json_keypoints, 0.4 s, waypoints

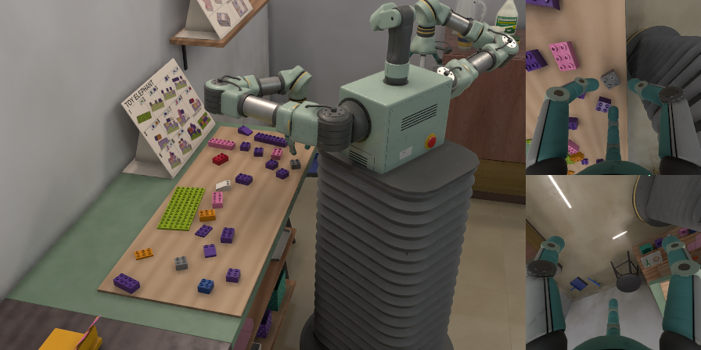R 261 -429 238, 0 0 -100, 37 93 0, 142, tips 0 -82 147, 71 41 147, -71 41 147. L 366 54 87, 1 0 -100, -50 -87 0, 50, tips 0 33 147, 28 -16 147, -29 -17 146. Base. Camera -963 1225 1056, 68 -52 -52, -62 -78 -3
{"right": {"points": [260.3, -429.1, 358.4, 230.6, -504.5, 238.4, 291.0, -354.0, 238.5], "thumb": [0.0, -81.8, 146.7], "index": [70.7, 40.8, 146.7], "middle": [-70.7, 40.8, 146.7]}, "left": {"points": [365.1, 54.6, 206.8, 348.3, 24.3, 86.7, 383.1, 84.6, 86.8], "thumb": [0.0, 32.8, 146.8], "index": [28.4, -16.2, 146.8], "middle": [-28.5, -16.6, 146.1]}, "base": [0.0, 0.0, 0.000]}

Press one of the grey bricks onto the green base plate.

{"right": {"points": [260.5, -429.2, 358.3, 230.8, -504.5, 238.3, 291.2, -354.1, 238.4]}, "left": {"points": [365.2, 53.7, 199.8, 348.3, 23.4, 79.7, 383.4, 83.5, 79.8], "index": [29.4, -16.5, 146.7], "middle": [-28.4, -17.2, 146.7]}, "base": [0.1, 0.1, 0.000]}
